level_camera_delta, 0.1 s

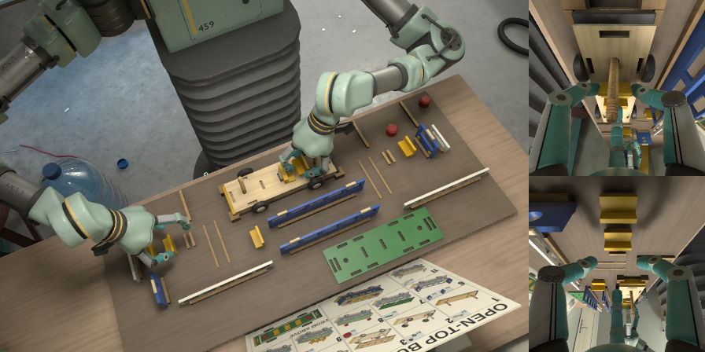R -281 823 271, 40 90 16, 9 -21 97, 64, tips 0 -40 147, 35 20 146, -35 20 146. L 2 835 436, -33 93 -13, 76 19 -63, 39, tips 0 29 146, 28 -18 147, -17 -9 144. Base. Camera 914, -8 89 44, 100 9 0

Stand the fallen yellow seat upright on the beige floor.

R500500500500500500501t500500500i500500500m500500500 L500504500500500500485t500494498i493509497m499499500 B500500500
